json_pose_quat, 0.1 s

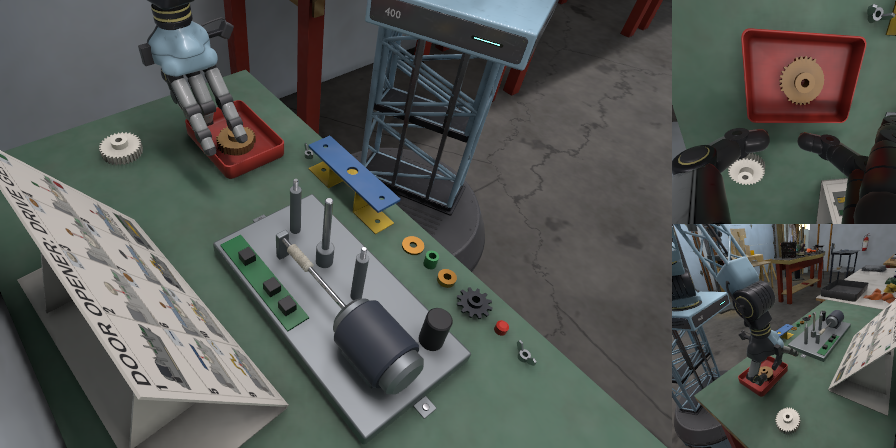R 579 -272 80, 3 7 -100, 43 90 8, 33, tips 0 -30 158, 30 124 158, 0 27 160, -30 124 157. Camera 1167 286 676, -61 -26 -75, -46 89 7
{"arm": {"position": [0.579, -0.272, 0.080], "rotation": [0.006, 0.220, 0.975, 0.037], "gripper": 0.033, "thumb": [0.000, -0.030, 0.158], "index": [0.030, 0.124, 0.158], "middle": [0.000, 0.027, 0.160], "ring": [-0.030, 0.124, 0.157]}}

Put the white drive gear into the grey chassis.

{"arm": {"position": [0.613, -0.316, 0.081], "rotation": [0.004, 0.220, 0.975, 0.022], "thumb": [0.000, -0.029, 0.157], "index": [0.030, 0.125, 0.157]}}
